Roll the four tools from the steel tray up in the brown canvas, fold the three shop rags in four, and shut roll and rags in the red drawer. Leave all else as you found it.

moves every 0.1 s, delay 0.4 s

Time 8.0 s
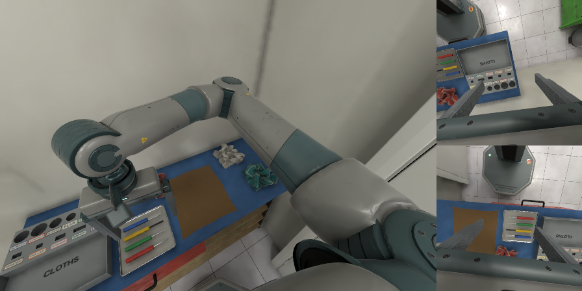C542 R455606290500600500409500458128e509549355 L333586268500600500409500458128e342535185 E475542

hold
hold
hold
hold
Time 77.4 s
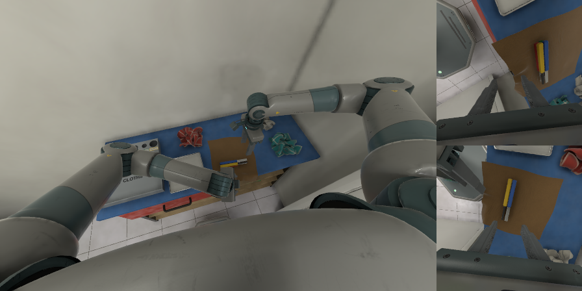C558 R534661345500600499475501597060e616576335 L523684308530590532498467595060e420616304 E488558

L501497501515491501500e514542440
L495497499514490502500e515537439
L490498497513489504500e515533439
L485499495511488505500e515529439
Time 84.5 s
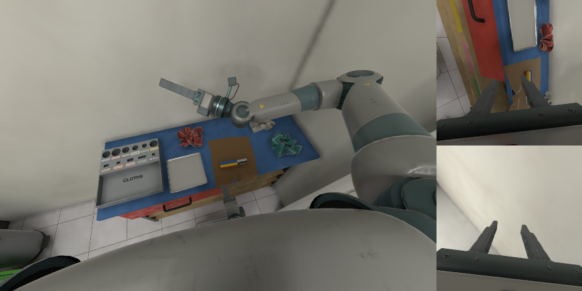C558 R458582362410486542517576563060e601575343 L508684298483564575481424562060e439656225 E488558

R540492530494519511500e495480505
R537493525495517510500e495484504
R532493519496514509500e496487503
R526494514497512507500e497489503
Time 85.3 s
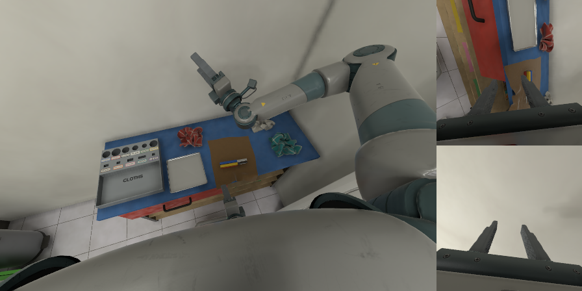C558 R482578386441479578517591537060e599561347 L508684298483564575481424562060e439656225 E488558

R500499499
hold
hold
hold
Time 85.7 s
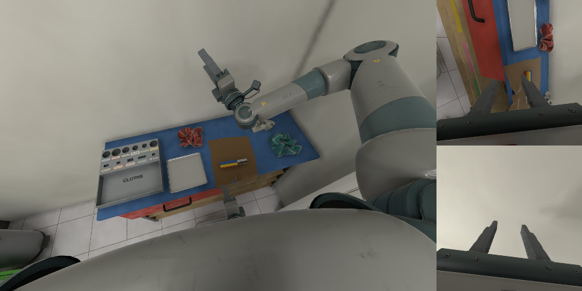C558 R487577389448478583516592535060e599560347 L508684298483564575481424562060e439656225 E488558

hold
R498500498499501500500
R497501498498502500500e497506501
R496503498497502501500e495513500
R495505499497503501500e496517500
R495507499496504501500e494523499
R495508499495505501500e493525499
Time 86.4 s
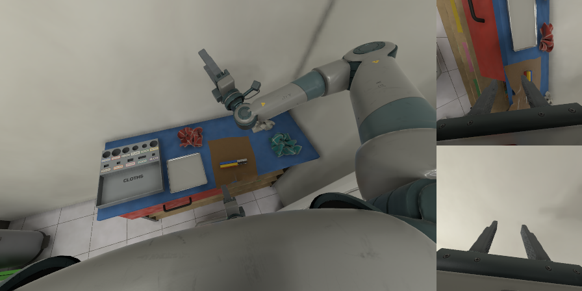C558 R487577389449478583516593534060e599560347 L508684298483564575481424562060e439656225 E488558

R495510499493506501500e492532497
R496512499492507501500e491535496
R497515499491508500500e491539494
R499518499490508500500e490542492
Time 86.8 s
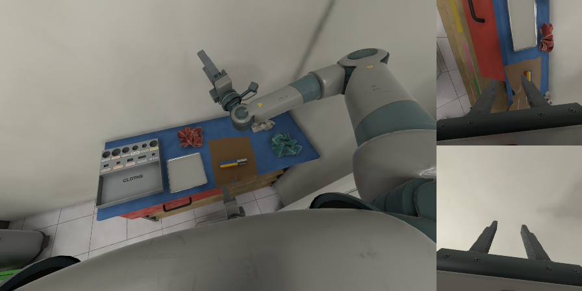C558 R486579389452481586516594530060e597564347 L508684298483564575481424562060e439656225 E488558

R501521499488508500500e490547488
R503524499486509500500e490549486
R506527499485509499500e490550483
R509531498484509498500e490552480
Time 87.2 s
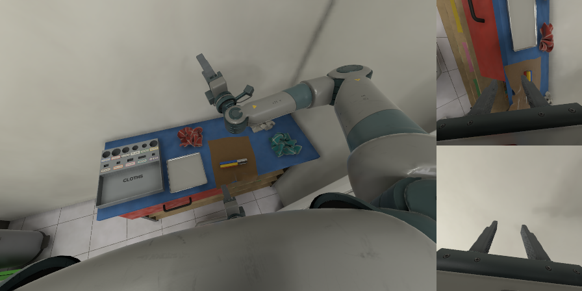C558 R485583389459488590517596521060e595574346 L508684298483564575481424562060e439656225 E488558

R512535498482509498500e491553476
R516539497481509497500e492554472
R519542495480508497500e492554468
R522545493479508497500e493554466
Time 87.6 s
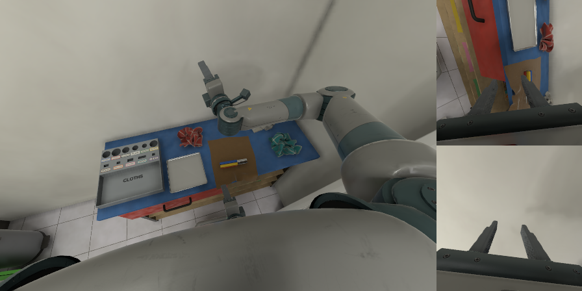C558 R487591390467502594519598504060e592588342 L508684298483564575481424562060e439656225 E488558

R525547490478507497500e494552463
R527549488478506497500e494550460
R529551485478505497500e496548457
R532552483478505497500e497545455
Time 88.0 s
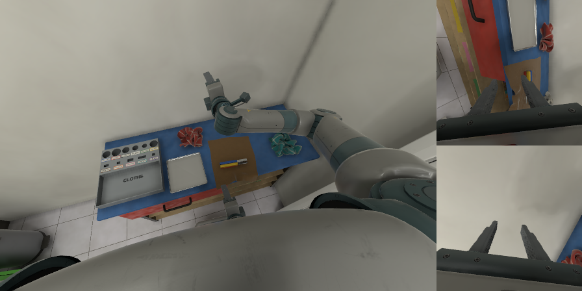C558 R492603389476523594522596482060e589605335 L508684298483565575481424562060e439656225 E488558

R533552480478504497500e497542454
R534551478478503497500e498538453
R534550475479503497500e498535453
R534548473480502498500e499531454
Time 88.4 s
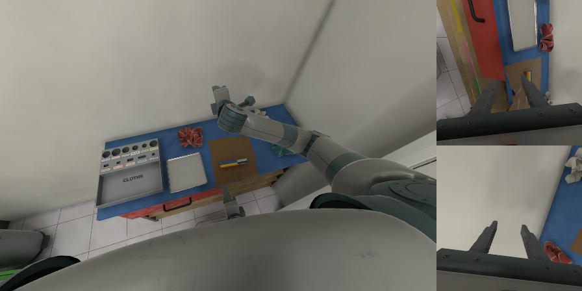C558 R500618386483545588523588459060e588620323 L508684298483565575481424562060e439656225 E488558

R534546472481502498500e500528455
R532542472483501499500e500525457
R530538473484501499500e500521460
R528534474486500499500e500518463
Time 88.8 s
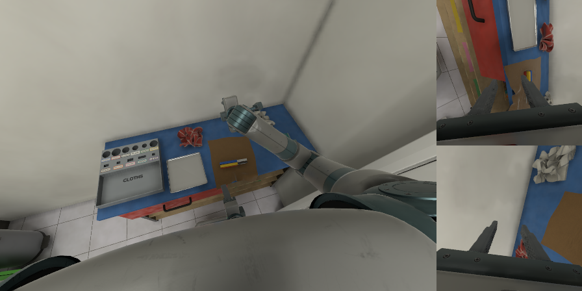C558 R511634380487565575523575439060e588633309 L508684299483565575481424562060e439656225 E488558

R525530475487500499500e500514467
R522525477489500499500e500512471
R518520480491500500500e500509476
R515516484493501500500e501507481
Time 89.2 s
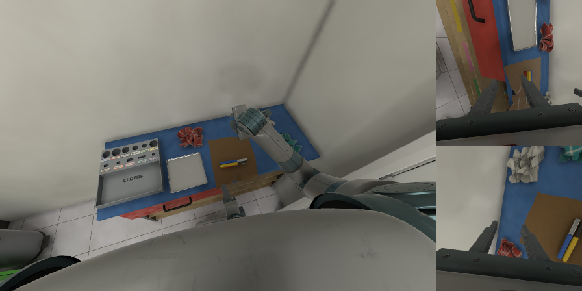C558 R521647372489578562523562425060e588641295 L508684299483565575481424562060e439656225 E488558

R510511488495500500500e500505487
R506507492
hold
hold
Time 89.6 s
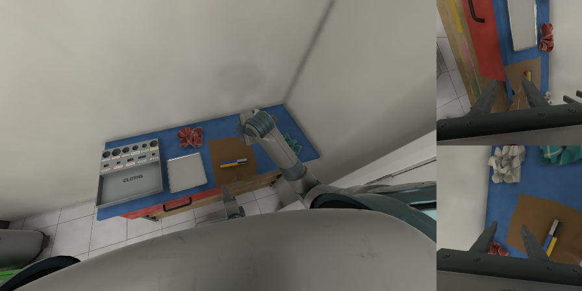C558 R527656365489585552524553419060e588645285 L508684299483564575481424562060e439656225 E488558

hold
hold
R504503487503501500500
R509508475506501501500
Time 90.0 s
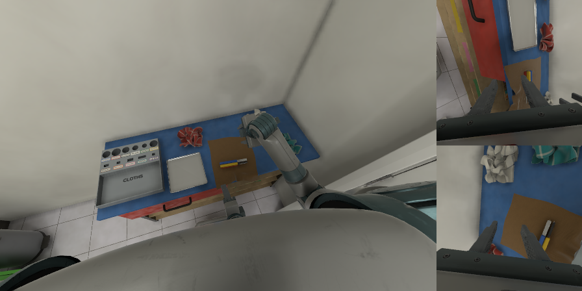C558 R530658363489586549524550417060e589646282 L508684299483564575481424562060e439656225 E488558

R513512464508500501500
R515513459509500502500 L500499499
R515513459509500502500
R515513459509500502500e530495430
R515514459510500502500e529490427
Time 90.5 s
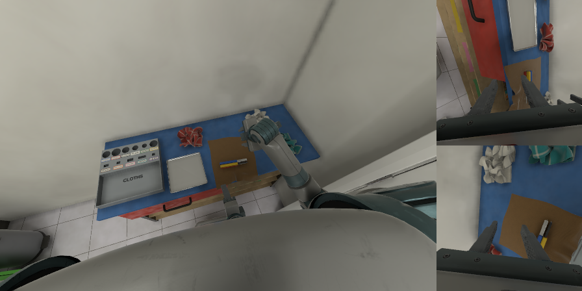C558 R531660359489585552523553418060e591647277 L508684299483565575481424562060e440656225 E488558

R515514458510500502500
R515513458510500502500
R514514458510500502503
R513517461510500501500
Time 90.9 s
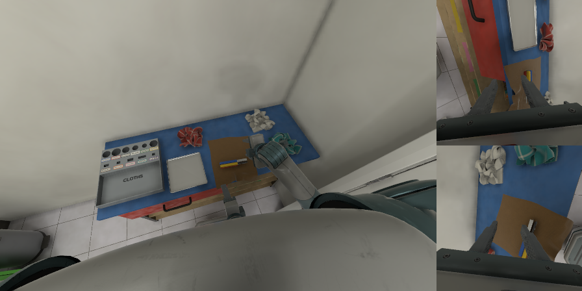C558 R536664347487579560522561424060e601647258 L508684299483564575481424562060e439656226 E488558

R512521462510500501503
R511523464509500502500
R510524465509500502503
R510525465510500502500
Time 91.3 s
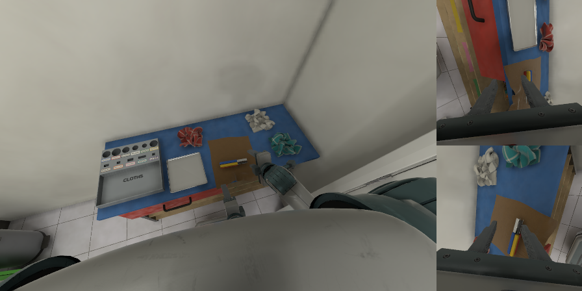C558 R541669335485572568520569431063e610642236 L508684299483564575481424562060e439656226 E488558

R509525465510500502503
R509525465510500502500
R509525464510500502503
R510525465509500502500
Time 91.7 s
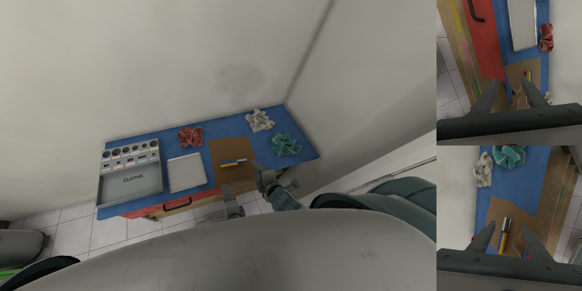C558 R544676324484565575519576438069e614634215 L508684299483564575481424562060e439656226 E488558

R509524465509500502500
R506518474
hold
hold
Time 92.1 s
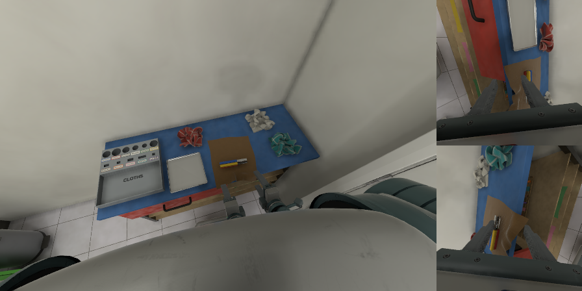C558 R548684314483556581517583447075e610626196 L508684299483564575481424562060e439656226 E488558

R500502498
hold
hold
R497504508501500500503 L494506503500500500497
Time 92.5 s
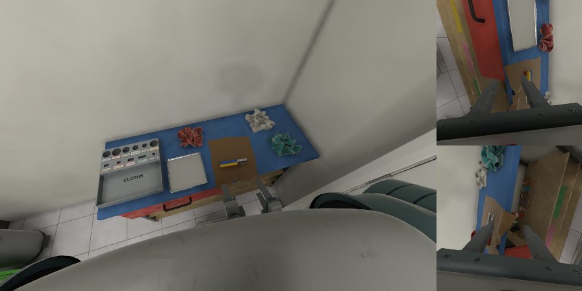C558 R550690306482550585516586452075e599621182 L508684299483564575481424562060e439656227 E488558

R494509517 L490512506500500500493
R492513525502499500500 L485517510
R491515527502499500500 L484518511500501500497
R491516528502499500500 L484519512
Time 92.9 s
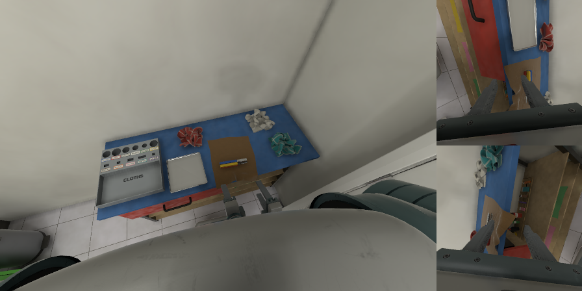C558 R550690306482550585515586452075e598621180 L508684299483564575481424562060e439656226 E488558

R491515527502500500500 L484518511
R493511524502500500503 L487513511
R494506520 L491507512500500499500
R495503518 L494503513
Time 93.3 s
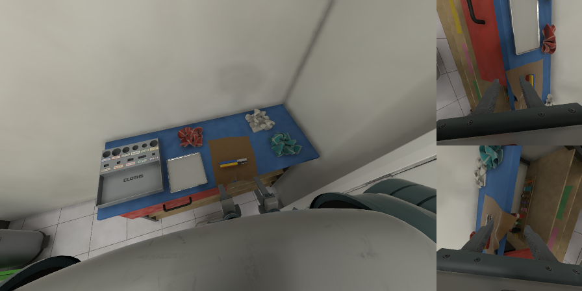C558 R548694313481548586516587454078e596626185 L504689302483564575481424562050e436656227 E488558

R496500517 L496500513
R496500516 L497500514
R497499515 L497499513
R497499511
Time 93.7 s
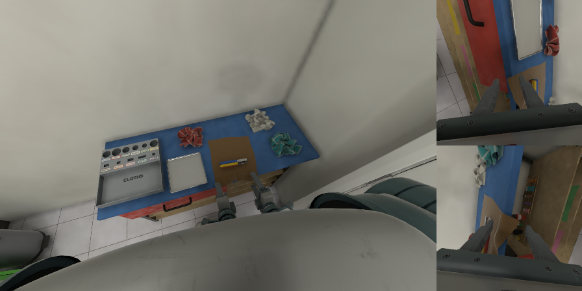C558 R546698320481547586516588456081e593632191 L501693306484564575481424562050e432656228 E488558

L498499505
Le499500505
hold
hold
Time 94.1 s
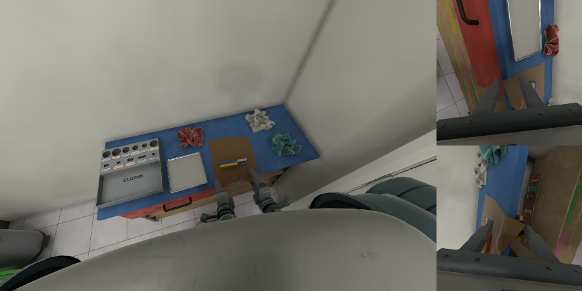C558 R545698325481546587516588456081e594635197 L500693310484564575481424562050e431656230 E488558

hold
hold
hold
hold
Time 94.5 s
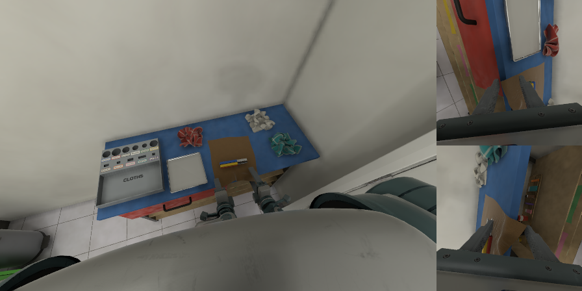C558 R545698326481547586516588456081e595636199 L499693311484564575481424562050e431656232 E488558

R500500500
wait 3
R500496499500500500496 L500499500
R500494499499500500493 L500497500
R500492498 L500496500
R500491498499500500496 L500496500
R500491498 L499496500
